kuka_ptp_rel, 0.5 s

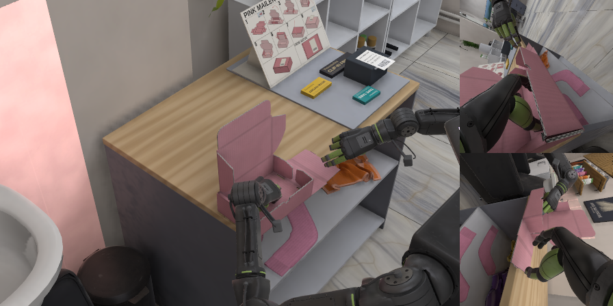R joints 62 68 -65 121 76 -33 -42, 492 -178 54, 66 7 -74, 11 98 19, 52, tips 15 13 124, 24 80 126, 7 81 125, -10 40 66, -21 39 60. L joints 54 33 -43 96 77 -72 -55, 535 92 16, 40 -7 -92, 4 100 -6, 78, tips 8 -2 124, 22 -95 125, 6 -96 125, -9 -41 65, -21 -39 59. Torso joints 251. Base. Camera -188 911 1175, 54 -53 -66, -71 -71 -1

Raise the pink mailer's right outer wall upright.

R: PTP_REL {A1 -13.01, A2 7.64, A3 -0.81, A4 11.49, A5 -32.93, A6 8.46, A7 8.40}
R: GRIP(52.0)
L: PTP_REL {A1 0.01, A2 -0.03, A3 -0.01, A4 -0.08, A5 0.01, A6 0.00, A7 -0.04}
L: GRIP(81.5)
